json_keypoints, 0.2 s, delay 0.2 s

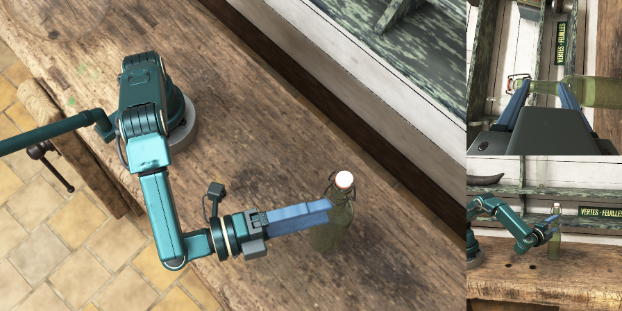R 410 52 210, 44 90 0, 0 0 -100, 50. Camera 568 -186 963, -38 23 -89, 64 77 -7
{"arm": {"points": [357.0, -56.2, 209.9, 410.0, 51.6, 244.5, 410.0, 51.5, 175.0]}}

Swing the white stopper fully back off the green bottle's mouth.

{"arm": {"points": [357.1, -55.5, 212.4, 410.2, 52.2, 241.1, 410.2, 52.1, 183.6]}}
